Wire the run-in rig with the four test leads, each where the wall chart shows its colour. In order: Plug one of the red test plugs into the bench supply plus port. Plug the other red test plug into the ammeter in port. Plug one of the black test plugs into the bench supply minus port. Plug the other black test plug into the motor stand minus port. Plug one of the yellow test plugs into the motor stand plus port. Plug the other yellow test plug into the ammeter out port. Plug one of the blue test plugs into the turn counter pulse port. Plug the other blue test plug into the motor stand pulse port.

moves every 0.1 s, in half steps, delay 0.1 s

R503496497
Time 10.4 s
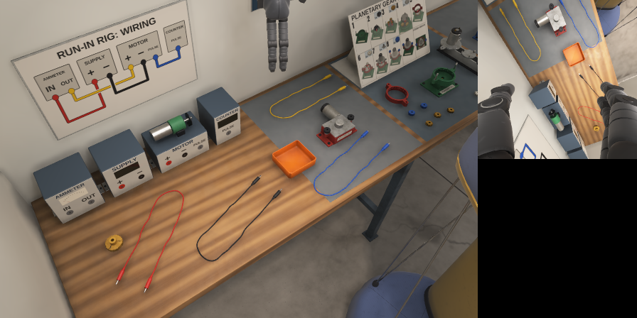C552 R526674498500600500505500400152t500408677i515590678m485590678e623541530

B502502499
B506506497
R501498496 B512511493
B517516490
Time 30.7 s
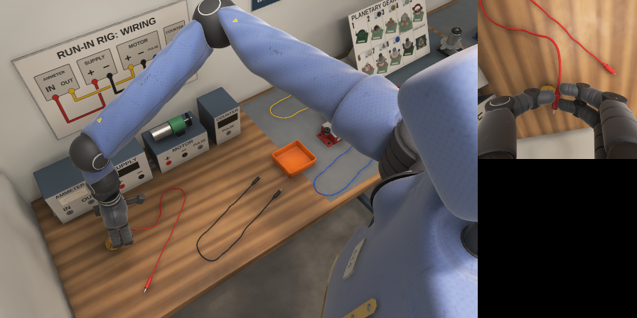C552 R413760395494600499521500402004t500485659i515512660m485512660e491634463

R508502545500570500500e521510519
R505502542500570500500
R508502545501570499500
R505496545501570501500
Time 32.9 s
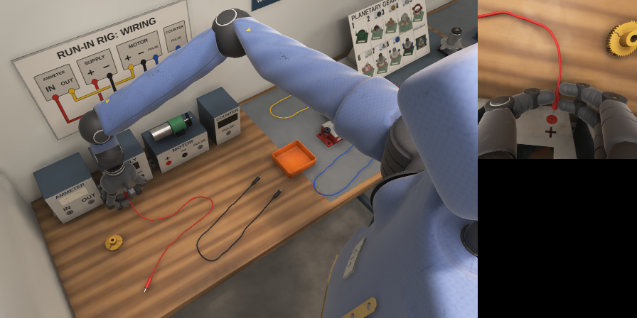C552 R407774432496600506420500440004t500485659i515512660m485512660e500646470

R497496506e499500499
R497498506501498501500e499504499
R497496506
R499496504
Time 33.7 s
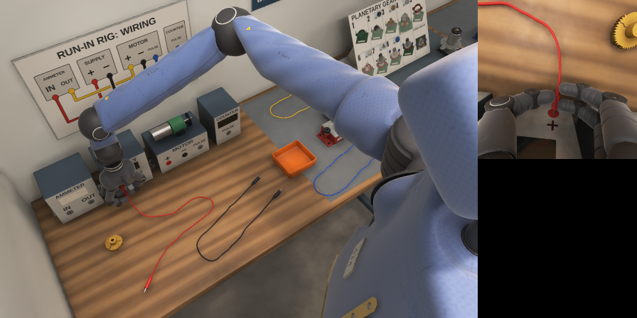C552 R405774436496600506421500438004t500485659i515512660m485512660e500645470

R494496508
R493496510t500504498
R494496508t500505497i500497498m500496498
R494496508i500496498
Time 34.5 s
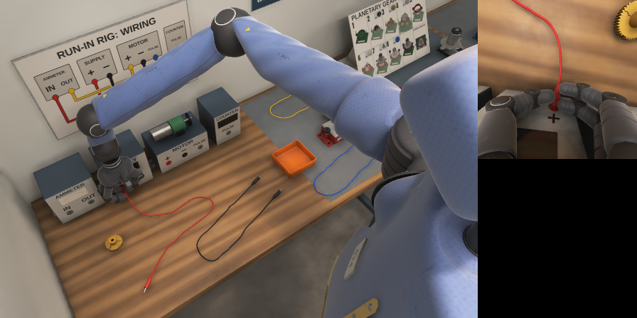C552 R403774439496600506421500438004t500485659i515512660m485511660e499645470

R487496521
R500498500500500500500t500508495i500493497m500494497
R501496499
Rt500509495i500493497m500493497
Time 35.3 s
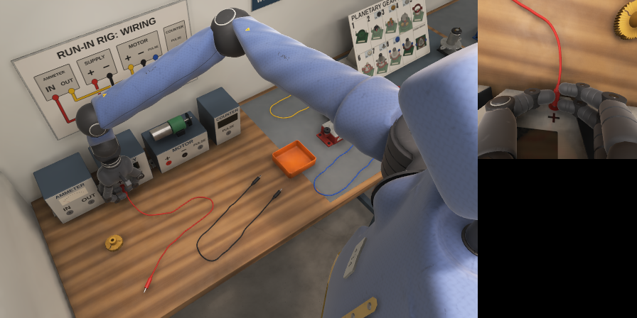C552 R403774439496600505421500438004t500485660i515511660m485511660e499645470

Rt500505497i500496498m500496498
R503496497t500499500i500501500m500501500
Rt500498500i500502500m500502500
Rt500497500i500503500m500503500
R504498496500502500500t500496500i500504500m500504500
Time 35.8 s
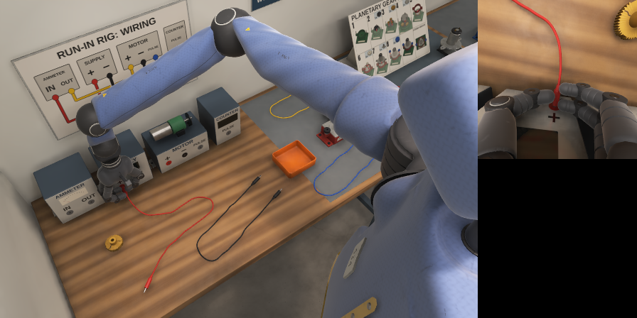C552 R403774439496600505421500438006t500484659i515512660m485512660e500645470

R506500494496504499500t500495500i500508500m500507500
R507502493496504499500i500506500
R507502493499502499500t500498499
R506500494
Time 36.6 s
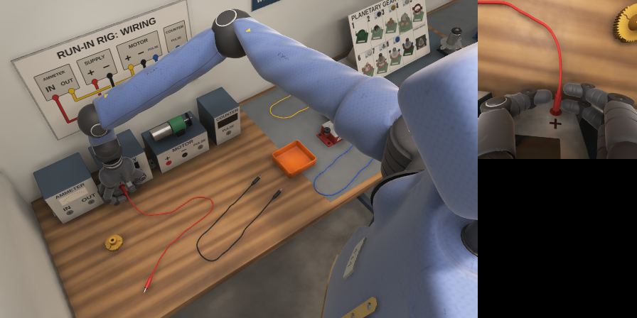C552 R404775438497600503420500440013t500482659i515518660m485517660e500646470

Rt500504500i500495500m500495500
Rt500498500i500495500m500500499
Rt500499499i500500499m500499499
Rt500507496i500494497m500493497
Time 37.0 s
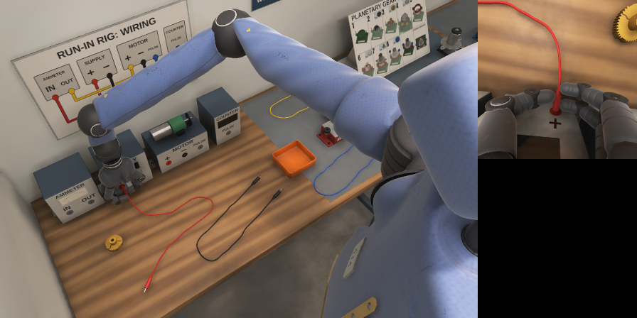C552 R404775438497600503420500440008t500484659i515513661m485515661e500646470

Rt500514492i500490494m500487494
Rt500517489i500486492m500484492
hold
Ri500487493
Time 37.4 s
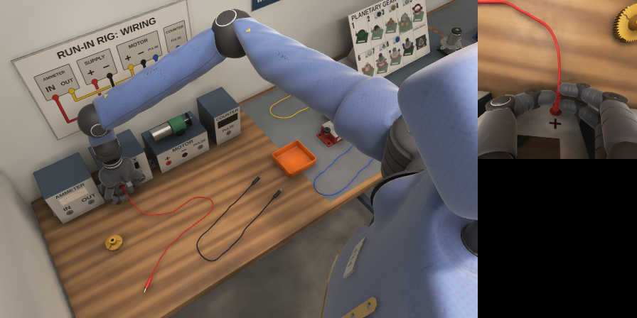C552 R404775438497600503420500440003t500487657i515512659m485513660e500646470

hold
Rt500516490
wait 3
R500496497497502497500
R499496499496504496500
R499496501
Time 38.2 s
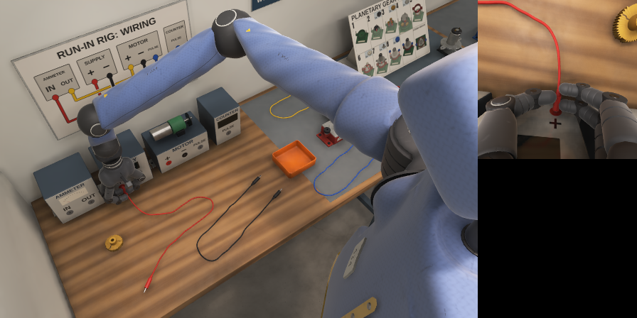C552 R404775438498600502420500440003t500487657i515512659m485513660e500647470

R497496506
R496496510
R493496513
R490498515
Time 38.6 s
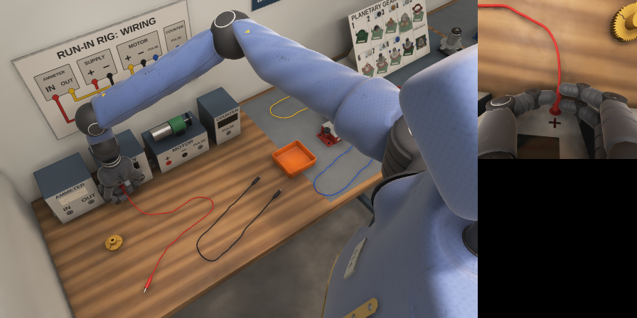C552 R404775438499600501419500441003t500487657i515512659m485513660e499647469

R490498515
R490496518
R487496521
R500498500500500500500
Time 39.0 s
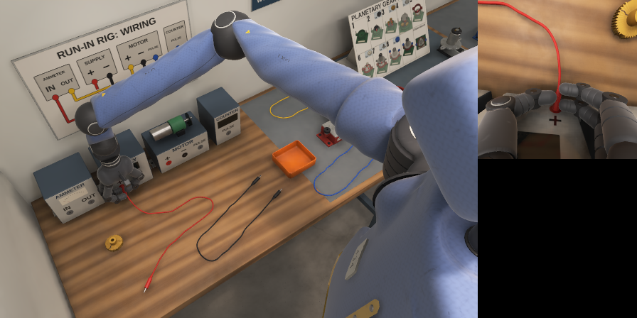C552 R403775439499600502419500441003t500487657i515512660m485513660e499647469

hold
R500498500497500497500
hold
hold
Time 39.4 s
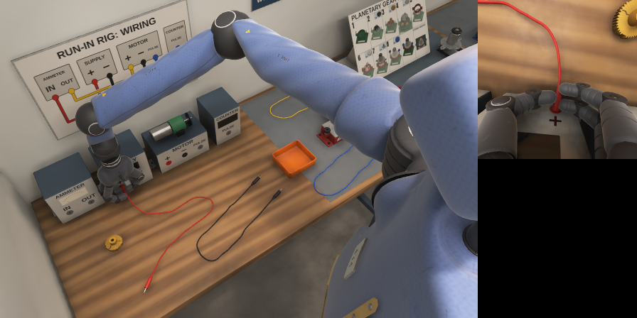C552 R403775439498600502419500441003t500487657i515512660m485513660e499647469

hold
R501496499
R503496497499500499500
R504496496
hold
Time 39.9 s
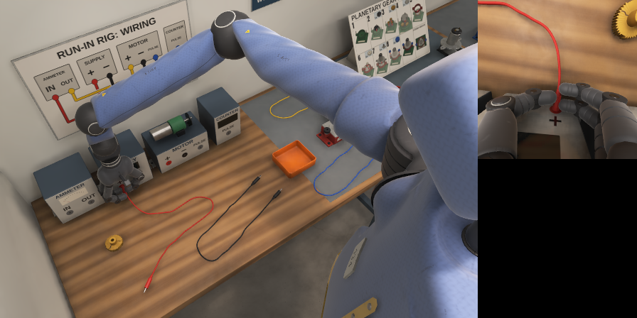C552 R403775439499600502419500441003t500487657i515512660m485513660e499647470

hold
Rt500513492i500488494m500486493
R503496494t500505497i500496497m500494496
R504496493t500495501i500505500m500504499
Rt500492502i500508501m500507500
R504494493t500491502i500509501m500507500
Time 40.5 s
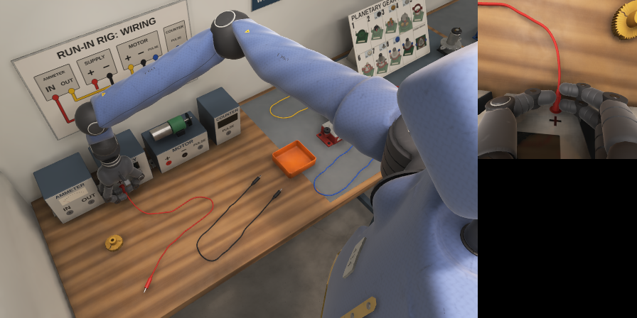C552 R404775438499600502419500441005t500486657i515513660m485514660e499647470

R504488493i500505500
R507470490t500498500m500501500
R511452483500494500500
R521438465501474501500
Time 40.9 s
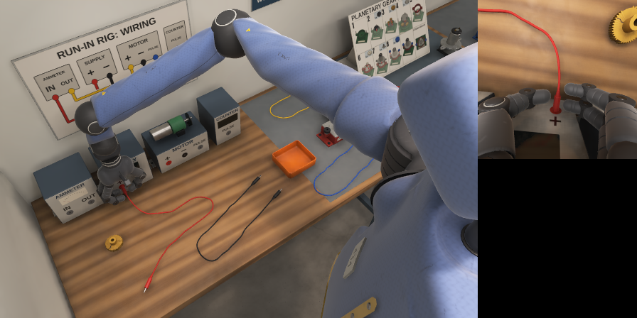C552 R405772437499600502419500441021t500477659i515520660m485521660e500646470

R533438448501454501500m500501500e511464511
R539446439501440501500m500501500e508460509
R542458434501430501500
R537470430500428500500
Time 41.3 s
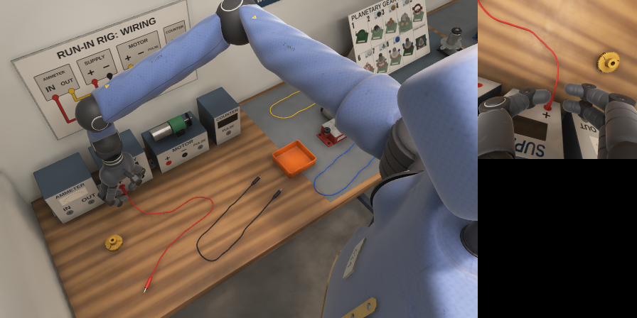C552 R411760428497600502441500419020t500478659i515520660m485521660e503637473

R533482428500430500500
R527488422499428501500e487484493
R529494418500428500500e479488487
R526494418500428500500e477494486
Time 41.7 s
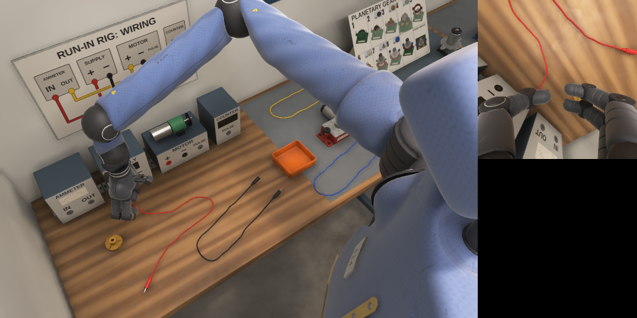C552 R417756412495600500492500400020t500478659i515520660m485521660e503633473

R526496418499428499500e475496483
R526496418499430499500e472494480
R526498418499430499500e469496477
R526498418499428501500e469494474
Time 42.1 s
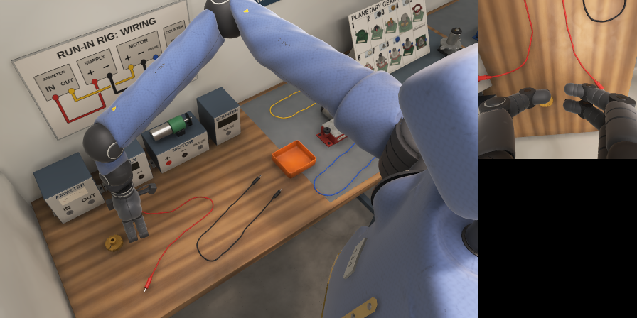C552 R423755394496600498545500411020t500478659i515520660m485521660e497630468

R523496418499428501500
R525498420500430500500
R526508421500430500500
R522536434499442499500
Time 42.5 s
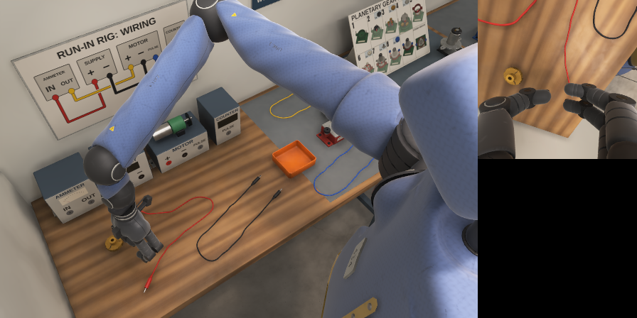C552 R428755377497600495585500448020t500478659i515520660m485521660e488629461

R516566451499458499500
R509568472499478501500e482536481
R504550490499492501500e489528491
R503524497
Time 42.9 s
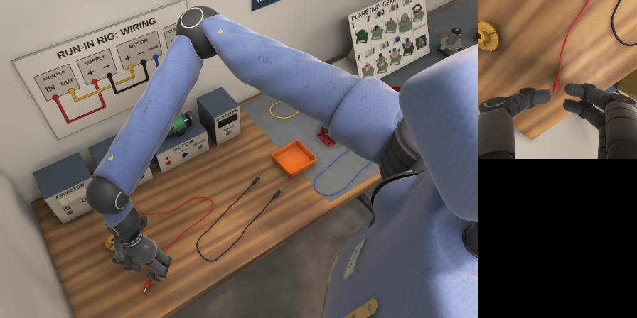C552 R431767366500600494598499478020t500478659i515520660m485521660e481635454

hold
hold
hold
hold
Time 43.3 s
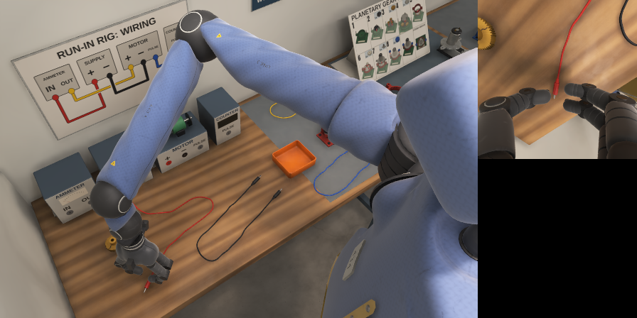C552 R431771366499600494598499479020t500478659i515520660m485521660e481637454

hold
hold
R501512499
R501528499501500501500
R500538500
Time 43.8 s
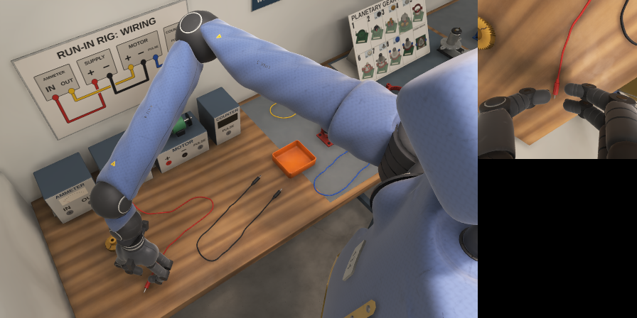C552 R431772366499600494598499479020t500478659i515520660m485521660e481638454

R500542500
R500536500
R501526496501500501500
R500512497
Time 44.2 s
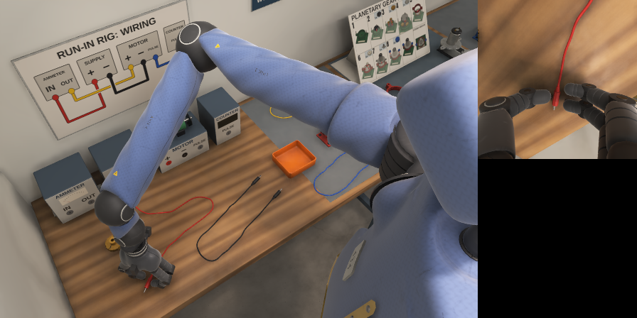C552 R431781366499600495598500479020t500478659i515520660m485521660e480644453

hold
R501498499
Rt500505500i500496500m500496500
Ri500495500m500495500
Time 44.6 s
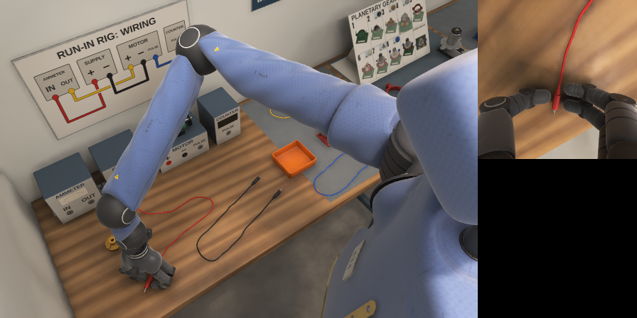C552 R431783366499600495598500479020t500478659i515520660m485521660e480645452

Rt500505500m500495500
Rt500504500i500495500m500495500
Rt500503500i500495500m500495500
Rt500503500i500495500m500495500
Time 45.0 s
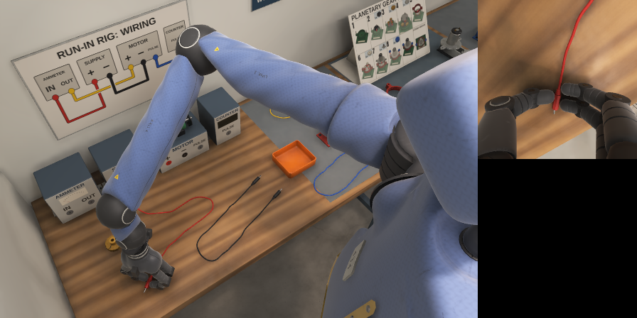C552 R431783366499600495598500479008t500484659i515514660m485515660e480645452

Rt500499500i500495500m500495500
Rt500503498i500497499m500497499
Rt500504497i500497498m500497498
hold
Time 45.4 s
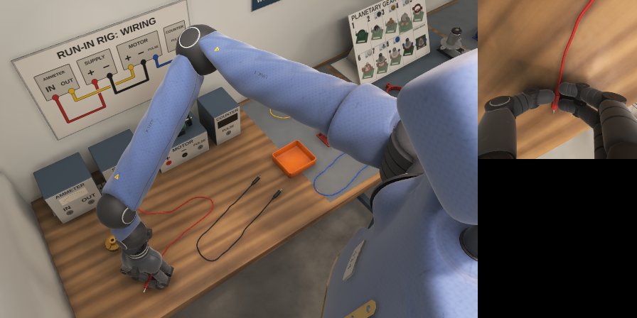C552 R431783366499600495598500479005t500484659i515511660m485512661e480645453

hold
hold
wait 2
R501472499
R500444497500500497500e501464504
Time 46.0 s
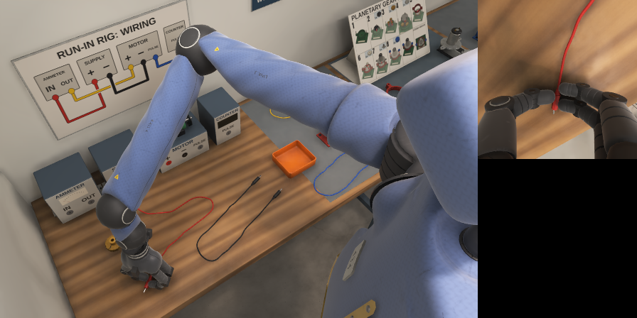C552 R431783366499600495598500479004t500485659i515511660m485512660e480645452

R494414497500504497500e503444509
R487396498500514500500e504436510
R469402503500536500500
R445416504500556500500
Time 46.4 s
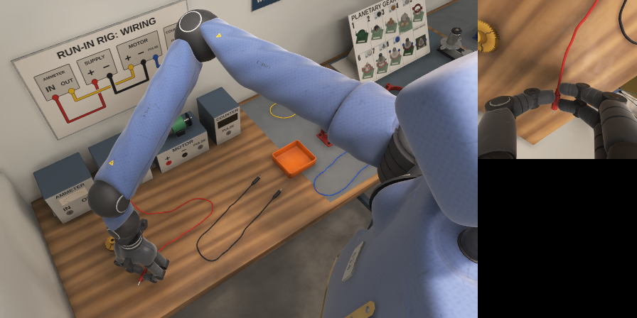C552 R430767366499600495597500474004t500485658i515512660m485512660e481634454

R436456504500566497500
R429480505500572500500
R431492507500574500500e483514483
R433494509501572501500e482514481
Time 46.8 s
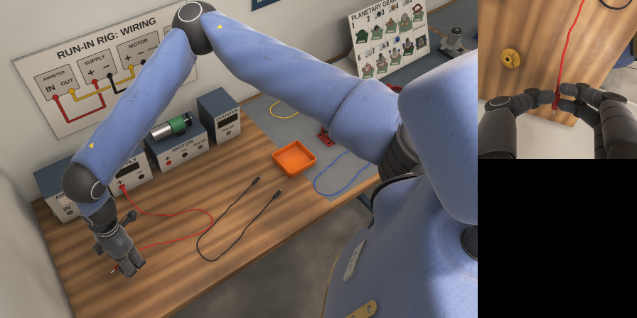C552 R416755368497600495574499433004t500485658i515512660m485512660e479631453

R438496514501572501500e483518483
R442500518501574501500e483522483
R440498525501574501500e486518483
R446504531501572501500
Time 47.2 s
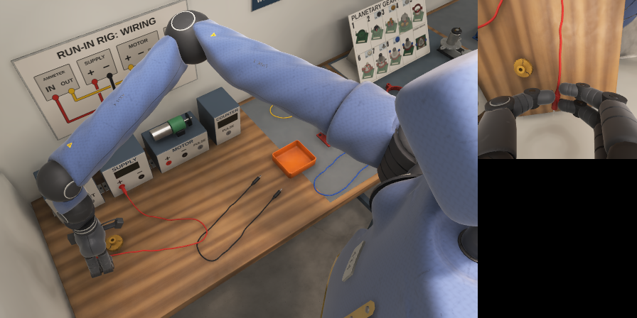C552 R402755372495600498527499404004t500485658i515512660m485512660e475634448

R449506536501572501500
R453510541501572501500e492524489
R454510548501572501500e487494484
R456512549501572501500e485494481
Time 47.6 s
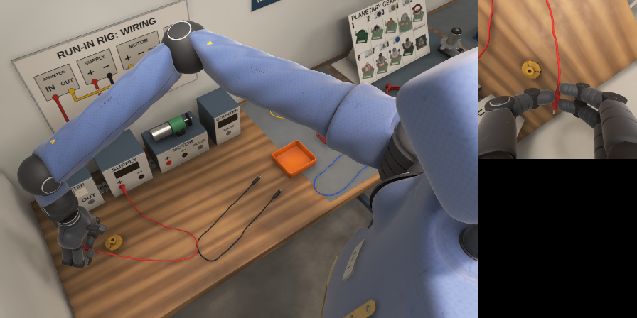C552 R390756380495600501472500404004t500485658i515512660m485512660e473638445

R453514552503570503500
R456526552501562501500
R460540553501542501500
R464552552501522501500
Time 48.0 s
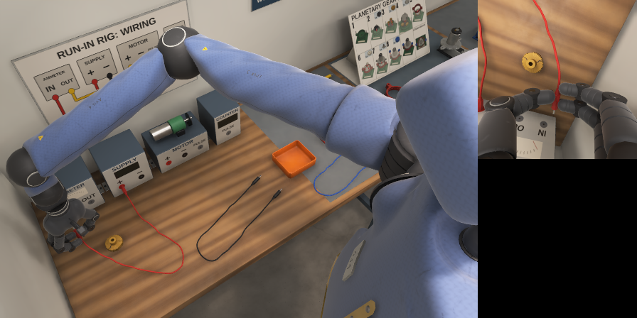C552 R380761392496600504428500431004t500485658i515512660m485512660e470640442

R466554551
R469548548
R474528539
R481510532e489508486
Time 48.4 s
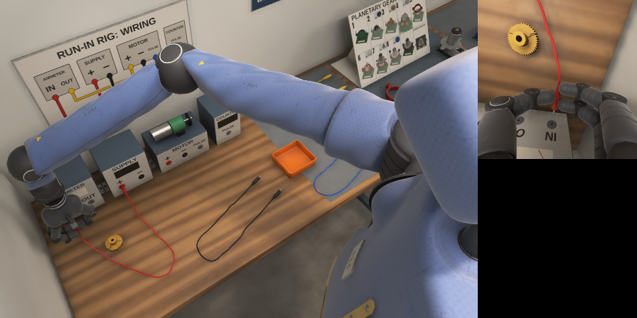C552 R372773404497600505421501439004t500485658i515512660m485512660e469648438

R490502518
hold
R501496499501500501500
hold
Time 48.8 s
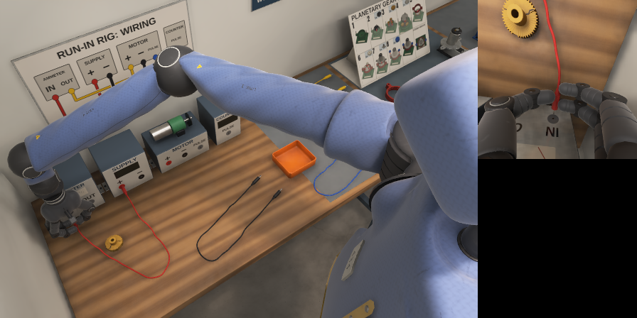C552 R369775409496600505422500438004t500485658i515512660m485512660e468648437

hold
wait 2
R500496500
R497496503
R496496504
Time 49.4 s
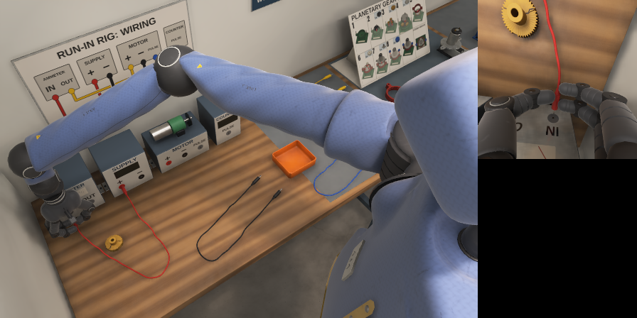C552 R369775409496600505421500438004t500485658i515512660m485512660e468648438

R497496503
R497496503
R496496504
R497496506
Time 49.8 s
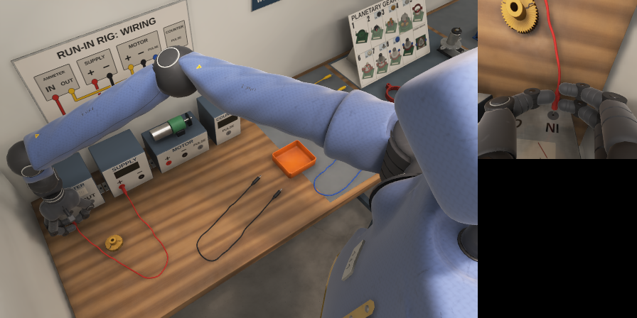C552 R368774410496600505421500438004t500485658i515512660m485512660e468648437

R497496506
R496496507
R494496508
R493498510
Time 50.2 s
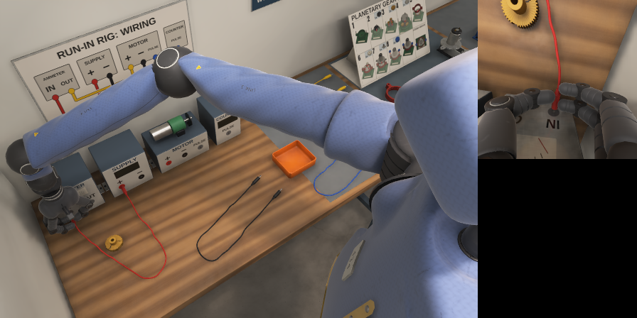C552 R367774412496600505422500438004t500485658i515512660m485512660e467648436

R493498510
R494496508
R494496508t500505497i500496498m500496498
R493496513
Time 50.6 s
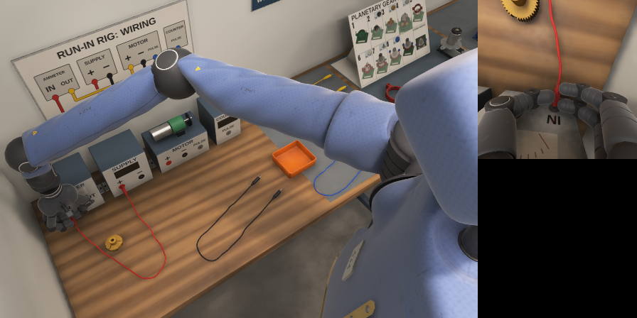C552 R365774414496600505421500438004t500485659i515512660m485511660e467649436

R491496514500502500500t500506497i500495498
R490496518
R487496521t500507496i500494498m500495498
R501498499500500500500
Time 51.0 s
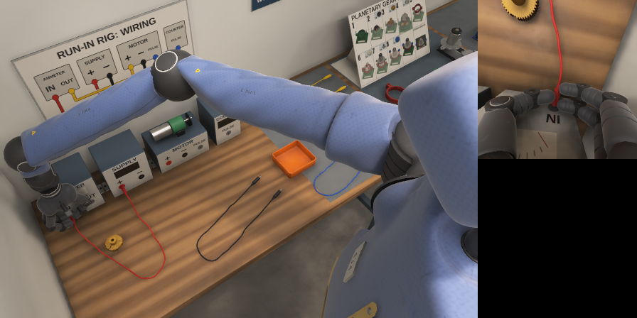C552 R365774414497600505421500438005t500485659i515512660m485511660e466649435

R503496500t500509495i500493497m500495497
hold
hold
Ri500493496m500493496
